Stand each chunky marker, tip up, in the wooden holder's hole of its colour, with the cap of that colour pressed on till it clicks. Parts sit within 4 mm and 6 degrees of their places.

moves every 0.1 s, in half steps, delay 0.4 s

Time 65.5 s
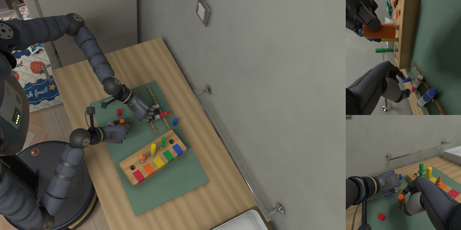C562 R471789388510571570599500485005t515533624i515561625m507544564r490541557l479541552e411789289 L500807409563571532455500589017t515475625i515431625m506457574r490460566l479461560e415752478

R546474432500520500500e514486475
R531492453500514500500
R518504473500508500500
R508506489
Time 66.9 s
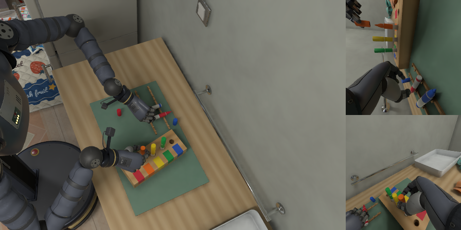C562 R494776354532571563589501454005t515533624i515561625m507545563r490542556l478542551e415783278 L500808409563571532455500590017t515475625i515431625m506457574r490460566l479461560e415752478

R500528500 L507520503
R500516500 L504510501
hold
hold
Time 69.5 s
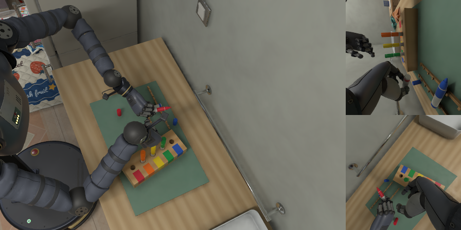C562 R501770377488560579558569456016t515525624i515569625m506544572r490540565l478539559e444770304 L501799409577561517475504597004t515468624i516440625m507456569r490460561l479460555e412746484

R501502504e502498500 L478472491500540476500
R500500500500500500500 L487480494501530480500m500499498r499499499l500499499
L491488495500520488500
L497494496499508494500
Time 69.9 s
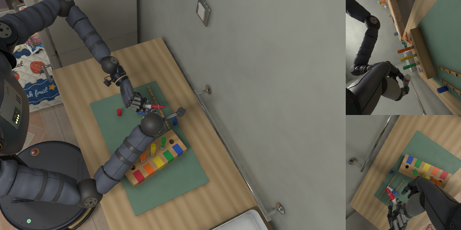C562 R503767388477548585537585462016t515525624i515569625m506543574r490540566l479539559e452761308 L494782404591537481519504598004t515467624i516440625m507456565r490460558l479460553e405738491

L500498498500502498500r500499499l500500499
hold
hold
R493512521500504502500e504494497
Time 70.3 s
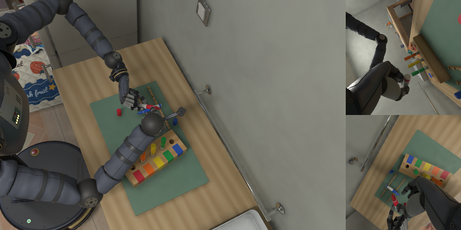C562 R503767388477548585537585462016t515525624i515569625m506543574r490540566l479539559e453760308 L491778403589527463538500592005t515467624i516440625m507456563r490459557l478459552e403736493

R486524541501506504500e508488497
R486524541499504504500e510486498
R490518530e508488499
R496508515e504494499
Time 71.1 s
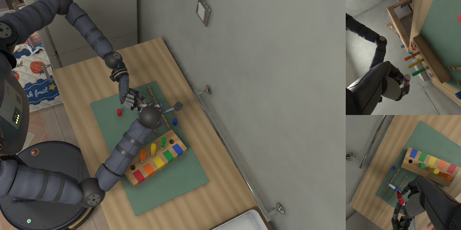C562 R501772396479548585534585460016t515525624i515569625m506543574r490540566l479539559e455758308 L491778402589526462539500592005t515467624i516440625m507455563r490458556l478459551e403736493

R500500500502502500500t500504500i500496500
Rt500504500i500496500
Rt500504500i500496500
Rt500503500i500496500
Rt500503500i500496500
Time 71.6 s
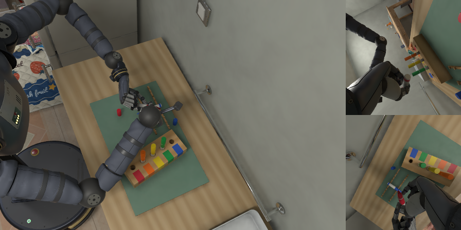C562 R501772397479548585534585460014t515526624i515567625m506543574r490540566l479539559e455757308 L491778402589526462539500592005t515467624i516440625m507455563r490458556l478459551e403736493

Rt499503500i500495500
Rt500504500i499500500
Rt500503499i500496499
Rt501508498i502491497m500500497r500500498l500500498
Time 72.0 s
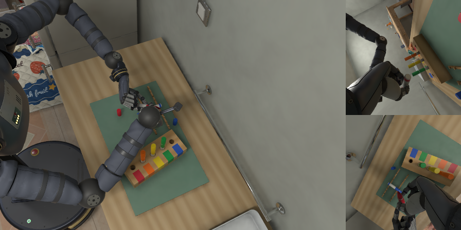C562 R501772397479547586533586461008t515531624i516563625m506543574r490540566l479539559e455758308 L491778402589526462539500592005t515467624i516440625m507455563r490458556l478459551e403736493

Rt501512496i502485495r500500497 L500500500
Rt501513496i502486495m500500497l501500497 Lt501490497i501509497r500499500
Rt501514495i502486495m500500497r500500497 Lt500497499i500503499
Rm500500497r500500497l501501497 L500500500500500498500t500501500i500499500r500501500
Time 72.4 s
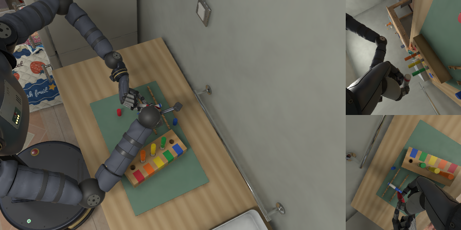C562 R501772397479547586533586461005t515532624i515562626m506544574r490540566l479539559e455758308 L491778402589526462539500592005t515467624i516440625m507455563r490458556l478459551e403736493

Rm500500497 Lt500502500i500498500r500501500
Rt501513496m500500497r500500497l500500498 Lt500503500i500497500
Rm500500497l500500498 Lt500504500i500496500
Rm500500497r500501497l500500498 Lt500505500i500495500m500500502r500500503l500500503
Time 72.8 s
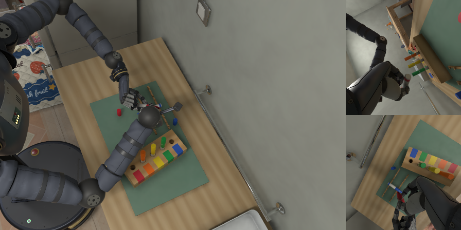C562 R501772397479547586533586461004t515533624i516560625m506544571r490540563l479539557e455758308 L491778402589526462539500592006t515468624i516439625m507455563r490457556l478459551e403736493

Lm500502507r500501504l500501503
Rm500500497r500501498l500501498 L496500501500498500500i499497500m500501509r500501507l501502506
L478500514499490506500l501501504
R501498494499500496500 L462502528500480514500m499499504r500501504l500500503
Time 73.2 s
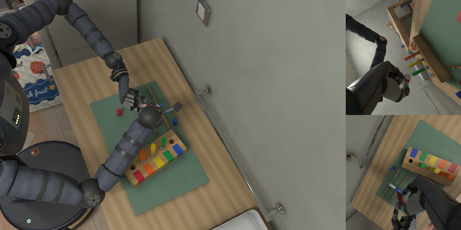C562 R501772397479547586533586461004t515533624i516560625m507544567r490540559l479540553e455758308 L491778402589525462539500592012t515472624i516435625m507455563r490458556l478459551e403737493

R503494469494500485500m500501499r499501499l500501499e502492463 L475514532499466522500r500500502l500500502
R505492441490498473500e500492435 L498526527498456529500m500500502r500500502
R491502414486494460500 L514534522499452531500
R471514403482492448500t502514496r500502499 L521536519499452533500m500500501l501500501
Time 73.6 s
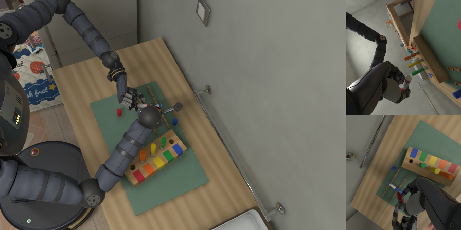C562 R501772397479547586534586461004t515533624i516560625m507544564r490541557l478541551e455758308 L488778405590528467534501594016t515475624i515431625m507457572r490459563l479460557e401736494

R454520402479492445500 L521534521499452533500
R449522405479492445500 L520534521501452530500
R449522407479492445500 L519532519500456526500l500501501
R451524408479492445500e422494391 L519526517500464524500
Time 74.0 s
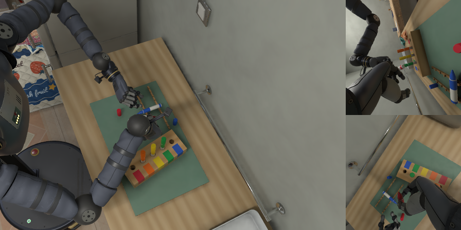C562 R500773382491559580555570455005t515533624i516560625m507545563r490542556l478542551e453758295 L488785412588548497500506600016t515475624i515431625m507457574r490460565l478460558e396737495

R455526416482492450500e420488401 L514518514501474518500
R463526429485494458500e423488421 L507512509500482510500
R475526453489496471500e444492450 L503506504499490506500
R486524476494498485500e468496475
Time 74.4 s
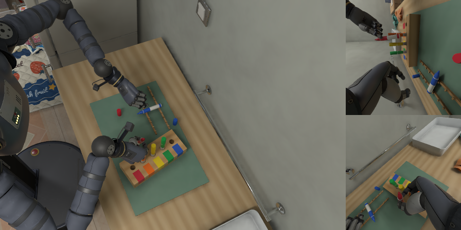C562 R490778360515570570580533450004t515533624i516560625m507545563r490543555l478542551e440761270 L492793417572566524466503594016t515475624i515431625m506457574r490460566l479461559e403741491

R495516491
R500506498500500498500
L500500500
L500500500
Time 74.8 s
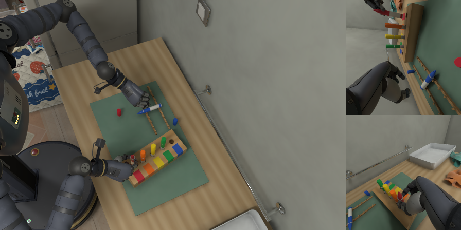C562 R484784347531571563587505452004t515533624i516560625m507545563r490543555l478542551e424758252 L493795419563571531455500589016t515475624i515431625m506457574r490460566l479461560e407742489

hold
R502506502492500503500
R502512502486500504500
R502518502488500502500
R500522500
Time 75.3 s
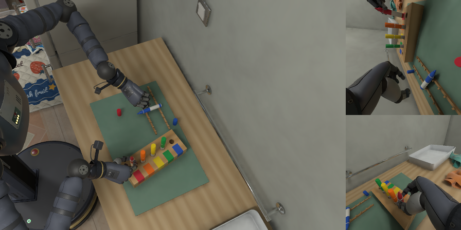C562 R483785346533570563588503452004t515533624i516560625m507545563r490543555l478542551e422759251 L493795419563571531455500589016t515475624i515431625m506457574r490460566l479461560e407742489

R498516500
hold
hold
R500516500
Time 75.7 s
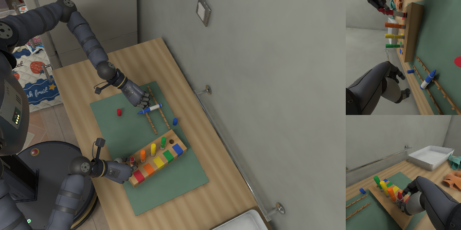C562 R484788346531575558588501452004t515533624i516560625m507545563r490543555l478542551e424760253 L493796419563571531455500589016t515475624i515431625m506457574r490460566l479461560e407742489

R500532500
R500536500
R500528500
R500516498
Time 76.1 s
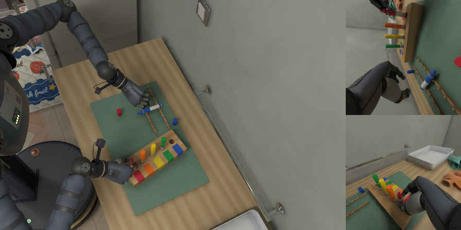C562 R484790346531575558588501452004t515533624i516560625m507545563r490543555l478542551e423761254 L493795419563571531455500589016t515475624i515431625m506457574r490460566l479461560e407742489

R500504500
hold
hold
Rt500507498i501493498
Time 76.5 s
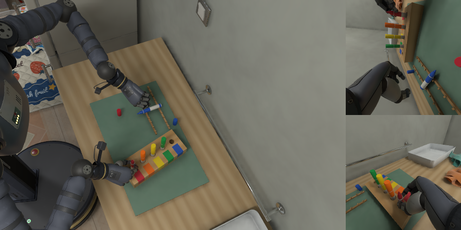C562 R484797346531576558588501452004t516533624i516560625m507545563r490543555l478542551e421763254 L493795419563571531455500589016t515475624i515431625m506457574r490460566l479461560e407742489

R500500500502500500500t500501500i500499500
Rt500498500i500502500
Rt500497500i500503500
Rt500496500i500504500
R498494498t500494500i500506500m500500502r500499502l500499501e505492495
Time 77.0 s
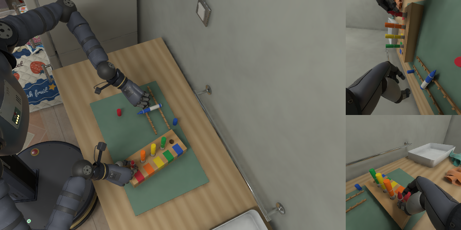C562 R484797346531575558588501452005t516533624i516560625m507545563r490543555l478542551e421763254 L493795419563571531455500589016t515475624i515431625m506457574r490460566l479461560e407742489

R484468490498498500500m500500504r500496504l501498505e503478483
R466440487498494500500m500500506r500499505l500499504e500468474
R441438513500484500500m499500506r500499503l501498504e500480484
R425450548504476499500m499500506r500501505l501499504e505502505
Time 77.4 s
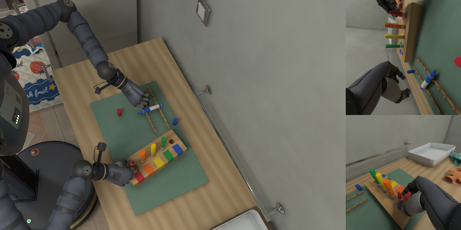C562 R484797346531575558588501452010t515530624i516563625m507545563r490543555l478542551e420763254 L493795419563571531455500589016t515475624i515431625m506457574r490460566l479461560e407742489

R425468575504474499500m500500502l501499504e515524530
R435486589504472499500m500500502e520540550
R453506600504470499500m500500502r500500502e524548563
R472522606504472499500l500500501e525546571
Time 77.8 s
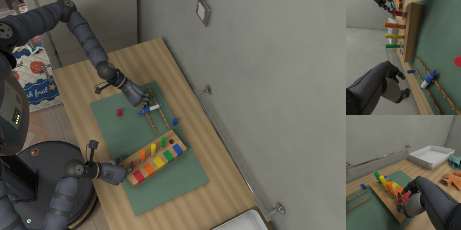C562 R476787346528575560590501457016t515525624i516568625m507545569r490541560l478540555e421758250 L493795419563571531455500589016t515475624i515431625m506457574r490460566l479461560e407742489

R492536606504474499500r500499501e528538575
R506544606504476497500m500499501r500499501e528530573
R514550603502478498500e526526573
R517552598502480500500e523520571
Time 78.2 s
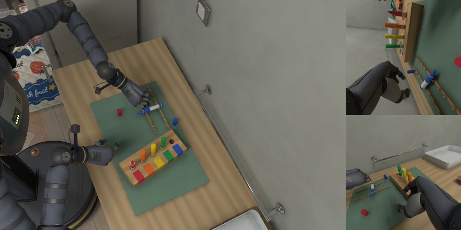C562 R461784365515573566597501477017t515525624i516569625m506544572r490541564l479539559e425766260 L493796419563571531455500589016t515475624i515431625m506457574r490460566l479461560e407742489

R516554589504482499500e518516566
R516550574504486499500
R510542551
R505530530500498500500
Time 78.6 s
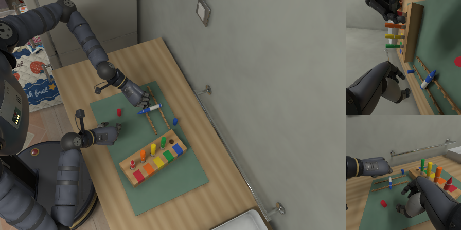C562 R461793389503572569600500495016t515525624i516569625m506544574r490540566l479539560e431773277 L493795419563571531455500589016t515475624i515431625m506457574r490460566l479461560e407742489

R500518512
hold
hold
hold
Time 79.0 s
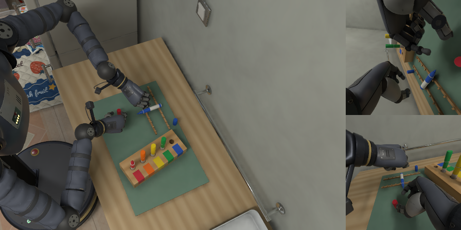C562 R464803405496571571600500506016t515525624i516569625m506543574r490540566l479539560e433777290 L493796419563571531455500589016t515475624i515431625m506457574r490460566l479461560e407742489

hold
R500516510
R499534520
R498536525
R499532522e495508521
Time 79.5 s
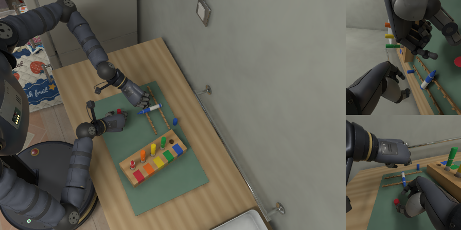C562 R464806407496571571600500506016t515525624i516569625m506543574r490540566l479539560e433778291 L493795419563571531455500589016t515475624i515431625m506457574r490460566l479461560e407742489

R499526518e497504519
R500518512
R499510506
hold
